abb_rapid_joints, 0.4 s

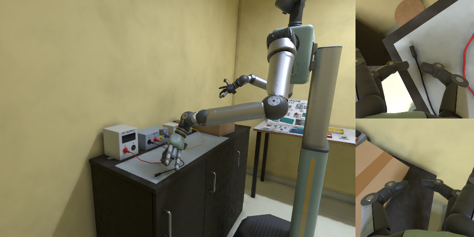R joints 2 40 -4 126 -43 -56 135, 588 -277 1138, 82 6 -57, 32 -87 37, 21, tips 0 -20 129, 23 102 129, 0 18 131, -23 103 129. L joints -14 37 12 88 -6 -68 147, 416 672 903, 16 59 -79, 81 -54 -25, 19, tips 0 19 129, 23 -101 131, 0 -18 131, -23 -103 129. Torso joints 924. Base. Camera -95 1273 1270, 58 -79 -20, -81 -59 1
T_ROB_R: MoveAbsJ [2.3,40.3,-3.6,126.1,-43.1,-55.7,135.1], vmax, fine, tool0;
T_ROB_R: g_MoveTo 21.0;
T_ROB_R: Set_thumb [0.0,-20.2,129.1];
T_ROB_R: Set_index [23.0,102.4,129.4];
T_ROB_R: Set_middle [0.0,18.5,131.1];
T_ROB_R: Set_ring [-23.0,102.5,129.0];
T_ROB_L: MoveAbsJ [-13.6,37.2,12.2,87.6,-5.9,-67.6,146.7], vmax, fine, tool0;
T_ROB_L: g_MoveTo 19.5;
T_ROB_L: Set_thumb [0.0,19.4,128.5];
T_ROB_L: Set_index [23.0,-100.9,130.7];
T_ROB_L: Set_middle [0.0,-17.8,130.7];
T_ROB_L: Set_ring [-23.0,-102.9,128.9];
Set_torso [924.1];
Set_base [0.0,0.0,0.0];

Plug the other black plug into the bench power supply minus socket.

T_ROB_R: MoveAbsJ [2.3,40.3,-3.6,126.2,-42.9,-55.6,135.1], vmax, fine, tool0;
T_ROB_R: g_MoveTo 21.6;
T_ROB_R: Set_thumb [0.0,-20.1,129.2];
T_ROB_R: Set_index [23.0,102.5,129.6];
T_ROB_R: Set_middle [0.0,18.0,131.2];
T_ROB_R: Set_ring [-23.0,102.3,129.3];
T_ROB_L: MoveAbsJ [-7.3,34.6,8.6,82.7,8.3,-73.8,148.8], vmax, fine, tool0;
T_ROB_L: g_MoveTo 19.3;
T_ROB_L: Set_thumb [0.0,19.2,128.6];
T_ROB_L: Set_index [23.0,-103.2,128.5];
T_ROB_L: Set_middle [0.0,-17.7,130.8];
T_ROB_L: Set_ring [-23.0,-102.9,129.1];
